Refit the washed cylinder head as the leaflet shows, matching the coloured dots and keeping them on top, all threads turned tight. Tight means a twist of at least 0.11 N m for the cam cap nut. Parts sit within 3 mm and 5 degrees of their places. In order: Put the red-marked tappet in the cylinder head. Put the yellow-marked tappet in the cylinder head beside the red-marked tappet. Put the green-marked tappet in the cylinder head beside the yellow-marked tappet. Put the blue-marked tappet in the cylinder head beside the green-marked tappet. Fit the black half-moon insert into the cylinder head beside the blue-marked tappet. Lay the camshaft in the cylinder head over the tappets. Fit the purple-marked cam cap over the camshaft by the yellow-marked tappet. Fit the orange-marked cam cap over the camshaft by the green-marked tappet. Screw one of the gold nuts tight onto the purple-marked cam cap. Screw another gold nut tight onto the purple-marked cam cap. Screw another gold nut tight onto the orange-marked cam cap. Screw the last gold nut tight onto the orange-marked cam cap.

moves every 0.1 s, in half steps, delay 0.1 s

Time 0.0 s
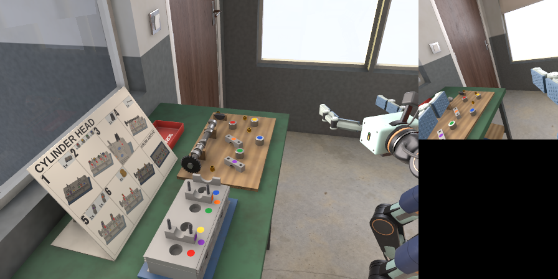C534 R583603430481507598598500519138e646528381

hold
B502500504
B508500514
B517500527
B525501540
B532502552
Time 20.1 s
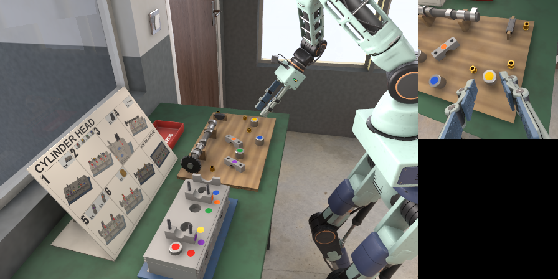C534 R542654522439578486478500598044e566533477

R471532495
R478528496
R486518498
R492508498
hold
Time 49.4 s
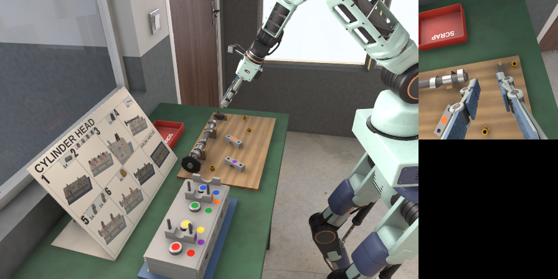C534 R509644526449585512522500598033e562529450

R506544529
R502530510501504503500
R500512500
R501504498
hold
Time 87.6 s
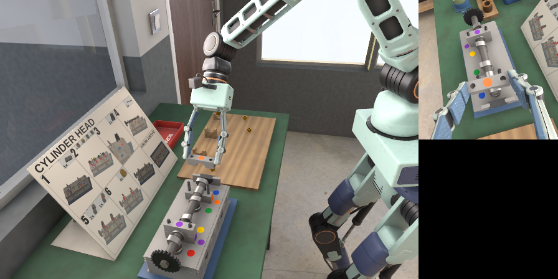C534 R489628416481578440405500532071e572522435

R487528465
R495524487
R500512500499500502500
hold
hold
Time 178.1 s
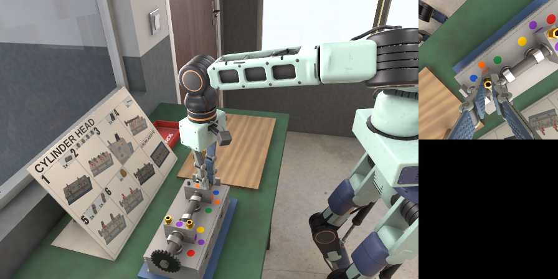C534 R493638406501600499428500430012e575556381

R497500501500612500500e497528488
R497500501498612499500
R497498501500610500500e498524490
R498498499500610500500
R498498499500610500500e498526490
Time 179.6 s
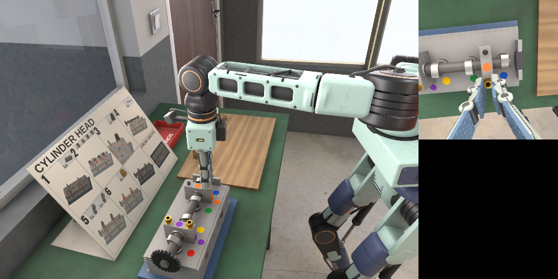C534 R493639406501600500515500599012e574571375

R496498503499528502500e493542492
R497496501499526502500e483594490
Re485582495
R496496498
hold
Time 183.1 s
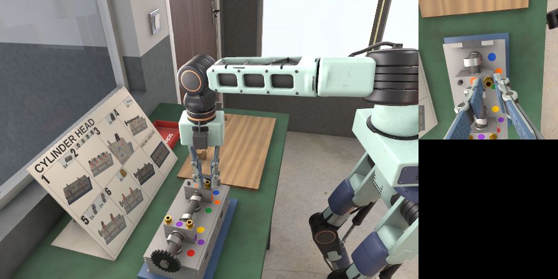C534 R493638405501600499600499499022e575562378

R500500500500478500478
hold
R500500500500510500500
R498500499499548502500e499514493
R498500499500586500500
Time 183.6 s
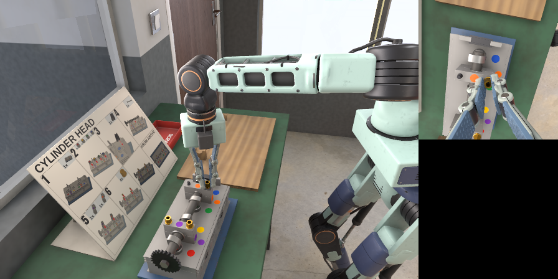C534 R493639406501600499599499510012e575560379

R498500499500604500500e498524490
R498500499500608500500
R498498499500608500500e497524492
R498498499500610500500
R498498499500608500500e499522493
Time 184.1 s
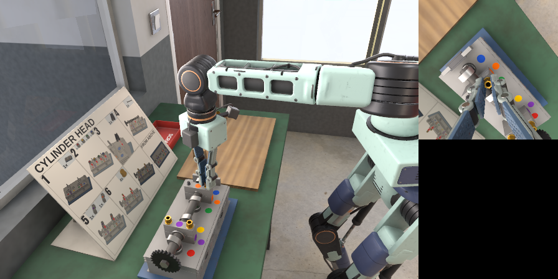C534 R493639406501600500564499424012e574566377

R498498499500608500500
R498498499500608500500e498520495
R498498499499608502500
R498498499499608502500e498520495
R497498501499608502500
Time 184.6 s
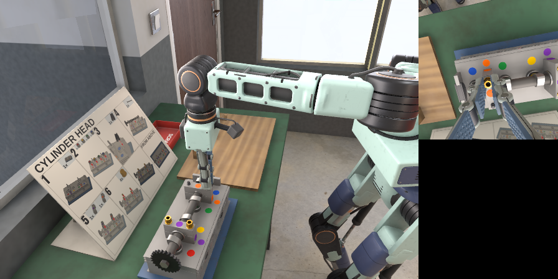C534 R493639406501600500468500405012e574571375

R497498501500606500500e496514498
R498498499500606500500
R498498499499606502500e499512497
R498498499499608502500e497520496
R498498499500608500500
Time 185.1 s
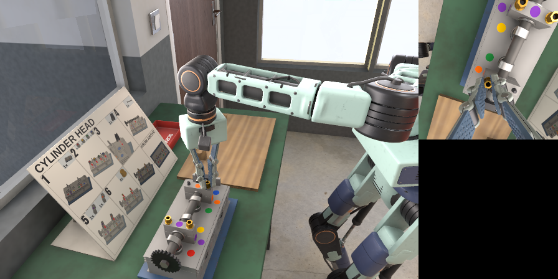C534 R493639406501600499403501476012e573575374

R497498501499606502500e498508499
R498498499499606502500e499514497
R498498499500608500500
R498498499500608500500e498508499
R498498499499608502500e498510499
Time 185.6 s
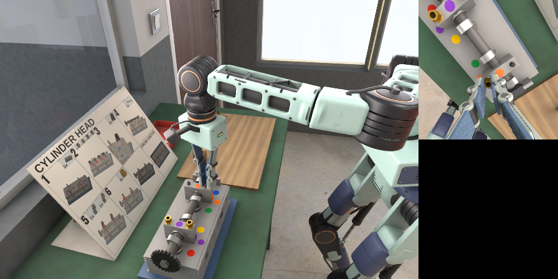C534 R493639406501600500429501570012e573579374

R498498499499606502500
R498498499500604500500e498510499
R498498499498578499500
R498498499499552502500
R498498499499538502500
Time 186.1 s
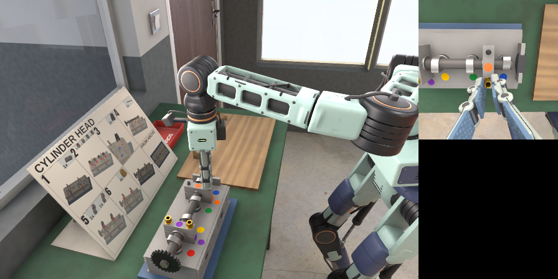C534 R493639406501600500507500600012e573581374

R498498499499536502500e497504501
R497496501499536502500e490530502
R498496499499524502500e486572502
R498498499500510500500e484562506
Re494528504
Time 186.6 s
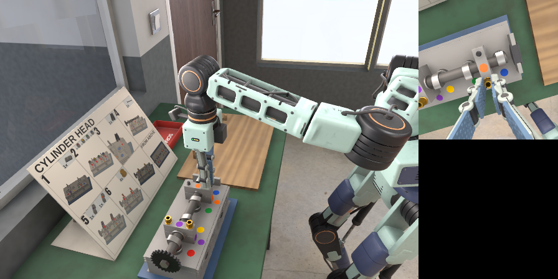C534 R493639406501600500535500594012e571589374

hold
hold
R498498499499498502510e504490497
R498498499499490502500e506476496
R500500500500454500500e513444495
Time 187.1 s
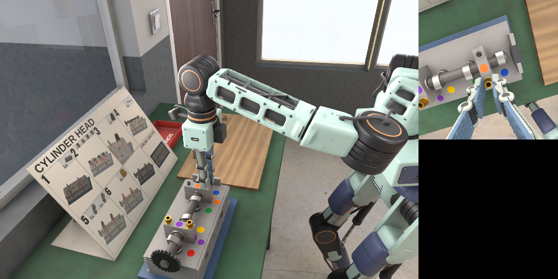C534 R493639406500600499534501594019e570592374

R500500500502416501500e513424500
R501498498502398501500
R503500499502394501500e504480500
R500500500502392501500
R499500502502394501500e502490501
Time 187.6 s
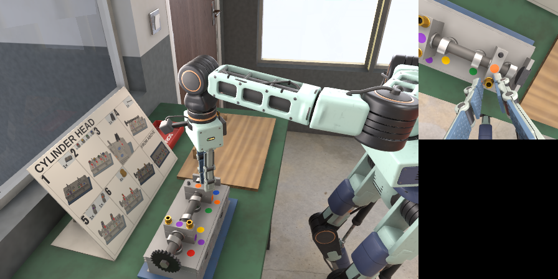C534 R493639406500600499454501589022e573579374

R500500500500396500500e499494502
R501500498500394500500
R500500500500394500500e504486502
R500500500502394501500
R500500500502392501500e502492501
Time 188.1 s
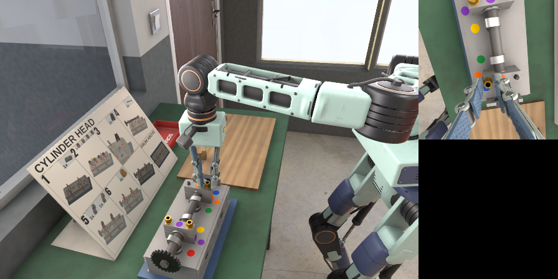C534 R493639406500600499400501509022e573576374

R500500500500392500500
R499500502500394500500e500486504
R500498500500394500500
R503500499502394501500e504484502
R500500500502394501500e501486503
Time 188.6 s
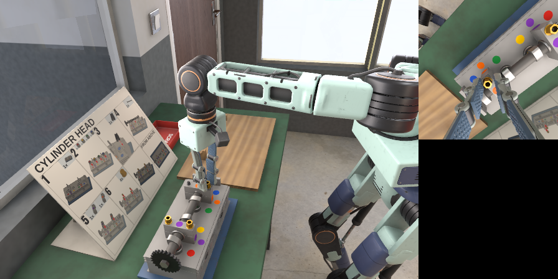C534 R493639405501600499439500420022e574572375

R500502500500394500500e500488504
R499500502500394500500
R500498500500394500500e502482505
R500498500502394501500
R500500500502394501500e502482505
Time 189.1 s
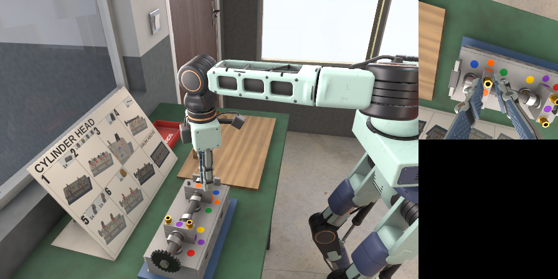C534 R493639406501600499534499406022e574567376

R502500501500394500500
R500500500500394500500e501480507
R500500500500394500500
R501502498502394501500e503480508
R500500500502400501500
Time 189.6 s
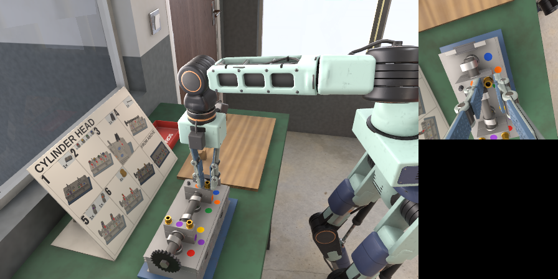C534 R493639405501600499598499479022e575561379

R500500500500438500500e502488505
R499498502500476500478
R500500500500496500500
R501500498500510500500
R500500500500548500500
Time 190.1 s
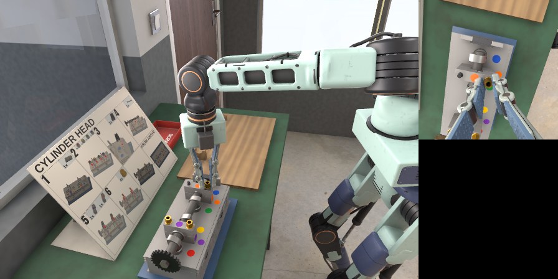C534 R493639406501600500599499517013e575558380

R498500499500586500500e498522490
R498500499500604500500
R498500499500608500500e499528488
R498500499500606500500
R498500499500608500500e500522491
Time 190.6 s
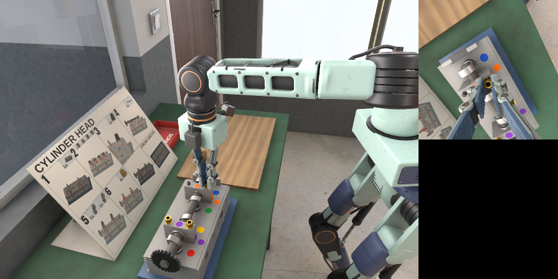C534 R493639406501600500578499438012e575563378

R498500499500608500500e499522493
R498500499500606500500e499522493
R498500499499606502500
R498500499499608502500e498518495
R498500499498606499500e498522495
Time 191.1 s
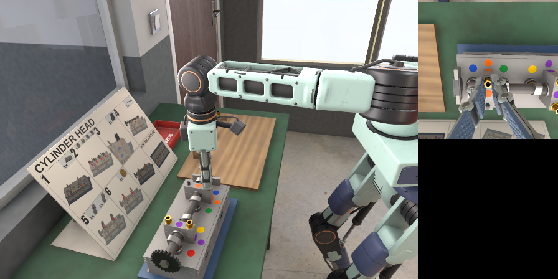C534 R493639406501600500489500401012e574568376

R498500499498606499500
R498500499500608500500e500516496
R498500499499606502500
R498500499499606502500e500516496
R498500499500608500500
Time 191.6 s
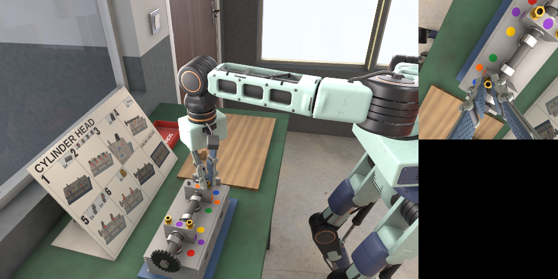C534 R493639406501600499410500456012e574573375

R498500499500608500500e499514497
R498498499499606502500e497518496
R498498499500606500500
R498498499500606500500e498510499
R498498499499608502500
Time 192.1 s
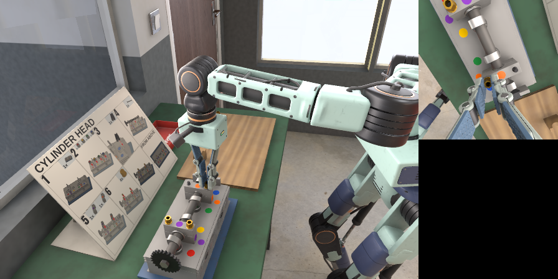C534 R493639406501600500415501553012e573577374

R498498499499608502500e499514497
R498498499499606502500
R498498499499608502500e498508499
R498498499497606501500
R498498499497594501500e493520501
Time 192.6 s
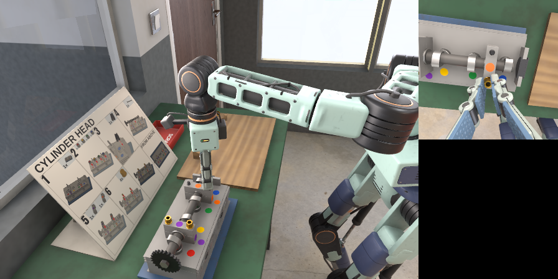C534 R493639406501600500501500600012e573580374

R498498499500554500500
R498498499500518500500
hold
hold
R498498499499498502510
R498498499499490502500
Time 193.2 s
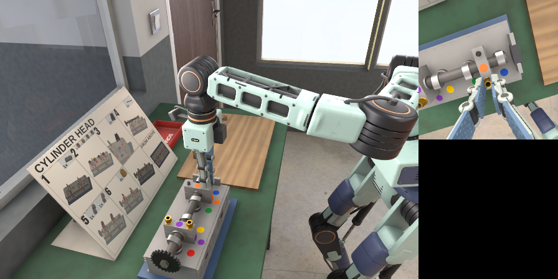C534 R493639406501600500535500594012e572583374

R499498497500454500500e500500500
R501500498500416500500
R500502500500398500500e499492502
R500500500500396500500e499494502
R499500502502394501500e500498500
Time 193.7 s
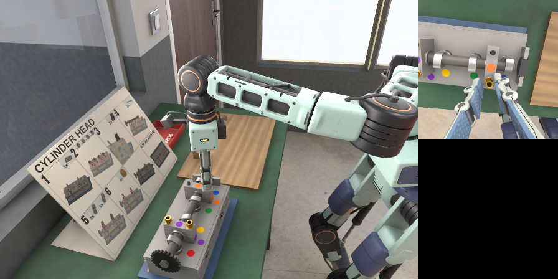C534 R493639405501600499483501598022e572582374

R499500502502394501500
R500500500500394500500e502490501
R501498498500394500500
R500500500500394500500e502492501
R500500500500394500500
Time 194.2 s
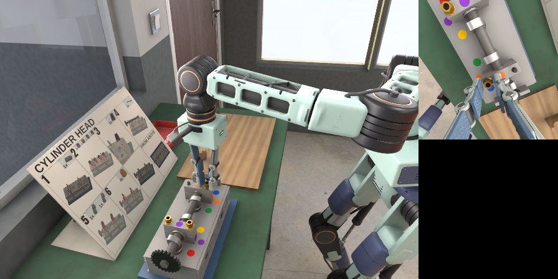C534 R493639405501600499407501538022e573579374

R499500502500394500500e499494502
R500498500500394500500
R500500500502394501500e502490501
R500500500502394501500e502490501
R500500500500394500500e502490501
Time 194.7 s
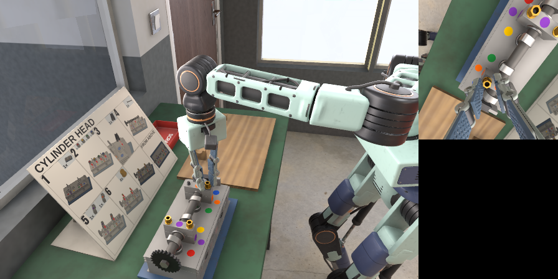C534 R493639405501600500419501442022e573577374

R500500500500394500500
R500500500500394500500e504486502
R500500500500394500500
R498500499502394501500e501488503
R500500500502394501500
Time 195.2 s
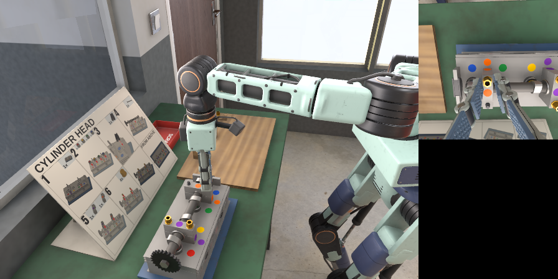C534 R492639405501600499506499400022e574573375

R500500500500394500500e503484504
R500498500500394500500e501488503
R500500500502394501500
R500500500502394501500e503484504
R500500500500394500500
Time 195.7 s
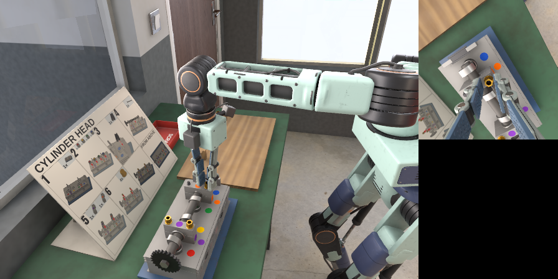C534 R492639405500600500587500452022e574568376

R500500500500402500500e501482507
R500498500500436500500
R500500500502476501478
hold
R500500500500510500500
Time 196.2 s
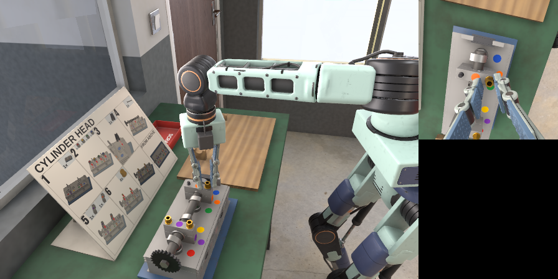C534 R492639405500600500598500518020e575565377

R496498498500546500500
R496498498500584500500e496520494
R496498498499604502500
R496498498499608502500e496522494
R496498498499606502500
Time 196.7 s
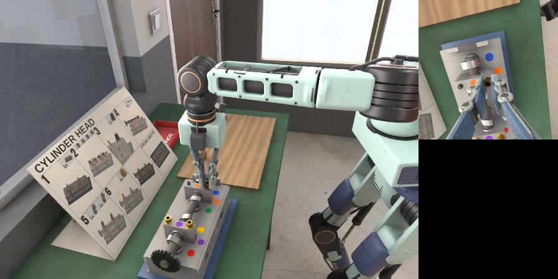C534 R493639405501600500594499466012e574568376

R496498498499606502500e497516496
R496498498499606502500
R496498498499608502500e497518496
R496498498500606500500
R496498498500606500500e497520496
